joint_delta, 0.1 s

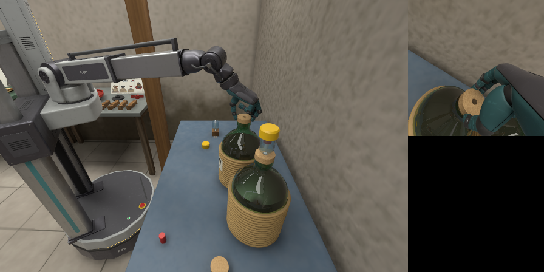R joints 49 96 274 9 -60 -14, 640 -619 315, 1 2 -100, 80 -60 -1, 43, tips 14 17 122, 24 75 123, 6 76 123, -8 29 64, -17 31 56. Torso joints 637. Base. Camera 240 -1096 623, 37 76 -54, 89 -45 -3

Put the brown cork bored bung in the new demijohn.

R500499500500499499486t501510499i499495500m500495499r500500499l500500501
